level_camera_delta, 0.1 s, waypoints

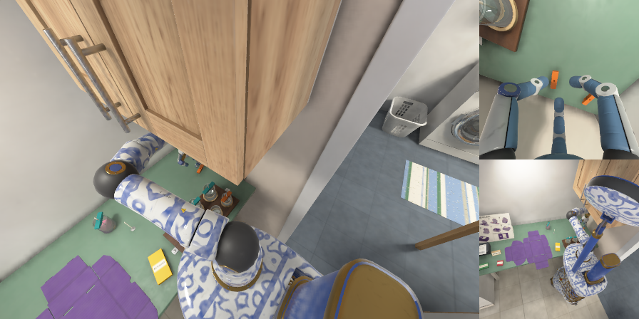R -238 696 565, -4 100 3, -79 -5 62, 39, tips 0 -28 147, 24 14 147, -24 14 146. Base. Head -54 50. Camera 1593, 0 77 64, 100 0 0

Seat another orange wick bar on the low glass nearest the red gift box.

R430540600501501502499t500499500i499501500m500500500 B500500500 E502500
